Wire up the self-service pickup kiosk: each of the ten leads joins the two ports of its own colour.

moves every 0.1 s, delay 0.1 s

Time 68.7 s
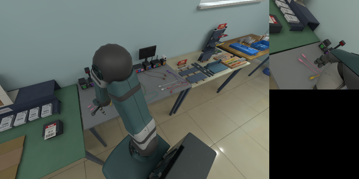C547 R430669356500600500430500572096t515488623i521606624m504606625e482538310 E456548

hold
R500497500
R500490500e500491500
R500483500e499483501
R500481500e498480502
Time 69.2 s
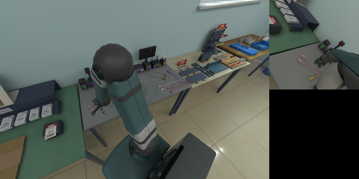C547 R430668356499600500430500572096t515488623i521606624m504606625e482539309 E456548

R500487500e499486502
R500494500
hold
hold
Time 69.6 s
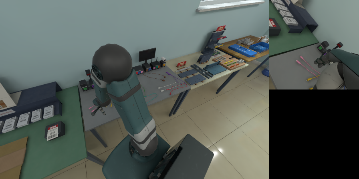C547 R430669356500600499430500572096t515488623i521606624m504606625e482538310 E456548

hold
hold
E510503
E534511
E567521
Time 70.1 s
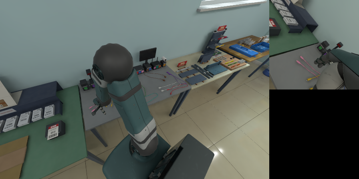C547 R432669358499600500431500573096t515488623i521606624m504606625e483538310 E457549

E601532
E628541
E645546
E650548
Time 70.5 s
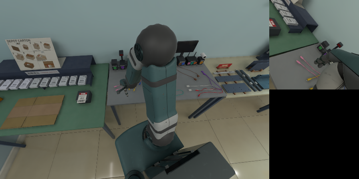C554 R486667374499600500466500594096t515488623i521606624m504606625e514536310 E480556

E641545
E620538
E588528
hold
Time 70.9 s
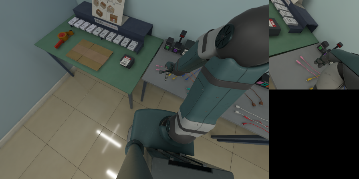C565 R562665360499600500522500598096t515488623i521606624m504606625e551534291 E513566

hold
hold
hold
hold
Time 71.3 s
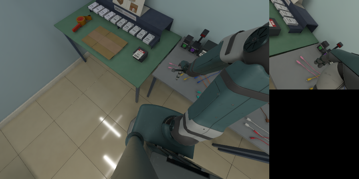C567 R576664352499600500534500594096t515488623i521606624m504606625e557533285 E520569

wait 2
E497500
E480500
E452500
E417500
E385500
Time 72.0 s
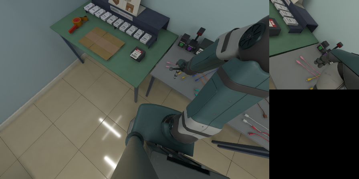C567 R569664357499600500528500596096t515488623i521606624m504606625e554533289 E516569

E361500
E349500
E350500
E364500
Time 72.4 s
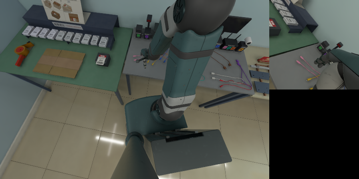C567 R502664378499600500477500597096t515488623i521606624m504606625e522533311 E487569

E389500
E424500
hold
hold
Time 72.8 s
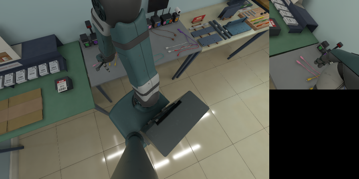C567 R434664364499600500432500574096t515488623i521606624m504606625e484533316 E457569

hold
hold
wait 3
Rm500499500
Ri498500500m500485500
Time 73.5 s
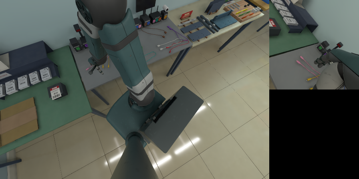C567 R426664360500600500428500569096t515488623i521606624m504606625e479533315 E454569

Ri496500500m500453485
Ri495500500m501445465
Rm502460454
Ri498500500m502483465
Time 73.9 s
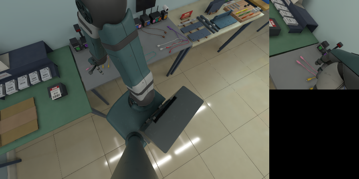C567 R426664360499600500428500569076t515488623i517605624m505553600e479533315 E454569

hold
hold
hold
Rm500500499 B504500501
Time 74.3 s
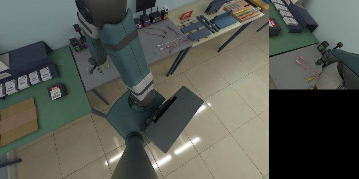C567 R426664360499600500428500569072t515488623i516605624m506543575e479533315 E454569

B516500506
B532500512
B546501518
B555501521
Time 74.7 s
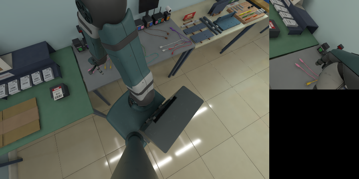C567 R425664360499600500428500569072t515488623i516605624m506544574e478533316 E454569

B556501521
B552501519
B541501516
B525500509
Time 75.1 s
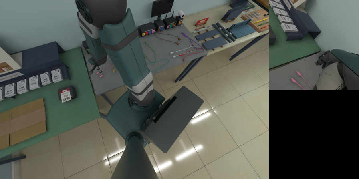C567 R426664359500600499428500569072t515488623i516606624m506544574e481534313 E454569

hold
hold
hold
hold
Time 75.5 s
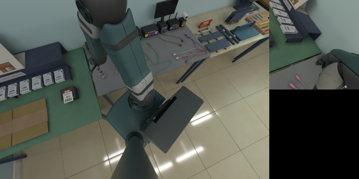C567 R426664360499600500428500569072t515488623i516606624m506544574e479533315 E454569

hold
hold
hold
R511505511499507502500t500509501i500491501
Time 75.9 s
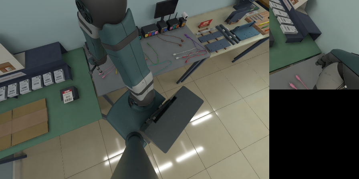C567 R426664360499600500428500569072t515488623i516606624m506544574e479533315 E454569

R523510523499513503500t500512501i500489501
R533514532499518505500t500513501i500487500
R537514536499521506500t500511496i499487490
R540516538499522506500t500511490i500486484
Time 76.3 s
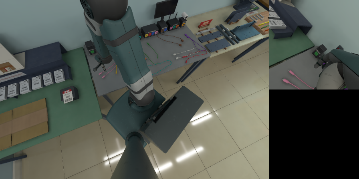C567 R435668369494600499443498582052t515501624i516591625m506544574e479535320 E454569

R541517539499523506500t501512483i501489485
R543517541499523506500t501510486i502490492
R544517542500523506500t500511491i501490497
R543517541500522506500t500510497i500494499
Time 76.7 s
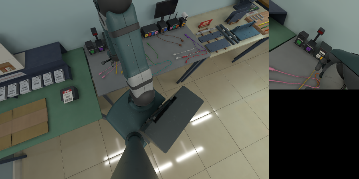C567 R450675384485599500472496596028t517516608i517574608m506544574e482540332 E454569

R544517541501521506500t500505499i500495500
R544517541501520506500i500496500
R544517541501520506500
R543517540502520507500t500502500i500498500
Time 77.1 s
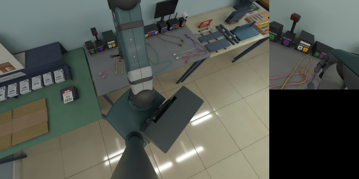C567 R466682401476597506501494600018t516523606i517567608m506543574e487547345 E454569

R541516539502518507500t501504500
R534513531502514505500t501504500
R524509521501509503500t500501499i500497499
R516505513501506502500t500501500i500499500
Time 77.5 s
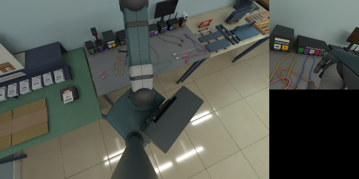C567 R480688415470595514524494597013t517527606i517566608m506543574e495555355 E454569

R515505513501505502500t500501499i500498499m500500499
R524509522502509503500t500501500i500501500m499500500
R534514532502513505500m500500501
R540517538502515507500t500500501m500500501
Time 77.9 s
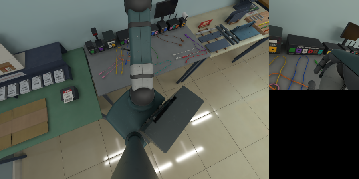C567 R488691422468593519535493594012t517528606i518565607m506543574e499560359 E454569

R541517539503515507500
R541517539504515507500
R542516539504514506500
R542516539503513506500
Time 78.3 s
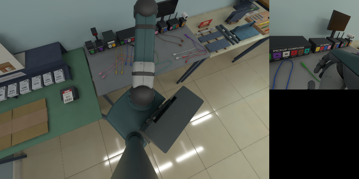C567 R504698439464589529554494584012t517528607i518566607m506543575e507570366 E454569

R541516538503513506500
R537515534504512506500
R531512528504509505500
R519506516502505502500
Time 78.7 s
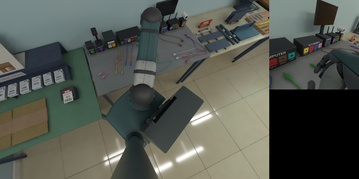C567 R519704454462584539568496573012t517528607i518566607m506543575e515582371 E454569

R510503508501503501500
R517506514502505502500
R529513527503508504500
R536518535503510506500
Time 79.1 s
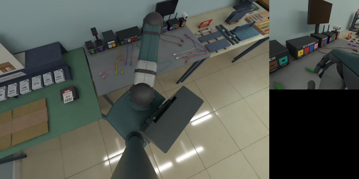C567 R526706461463582544573497568012t517528607i518566607m506543575e518588373 E454569

R535519534504510506500
R526519525503507504500
R518518515502504502500
R510515507502502501500
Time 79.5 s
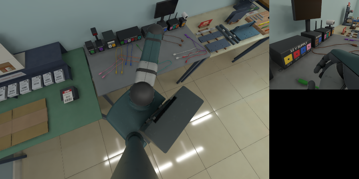C567 R537714473462577551580500559012t517528607i518566607m506543575e523604375 E454569

R504512502
hold
R500502499500500500500
hold
